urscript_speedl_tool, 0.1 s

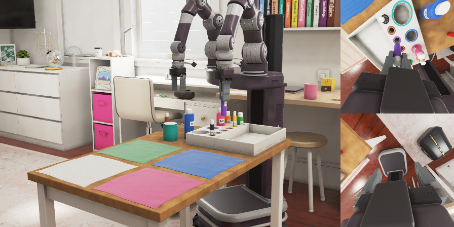R 40 305 2237, 0 100 0, -40 0 92, 94. L 222 272 1740, -1 100 0, -23 0 97, 23. Base. Camera 465, 0 19 98, 100 2 0

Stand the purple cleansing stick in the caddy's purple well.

speedl(in_tool([0.000, 0.000, 0.000, 0.00, 0.00, 0.00]), a=5) # right
rq_move(0) # right
speedl(in_tool([0.003, -0.003, 0.122, 0.00, 0.00, 0.00]), a=5) # left
rq_move(198) # left
set_base([0.000, 0.000, 0.00])
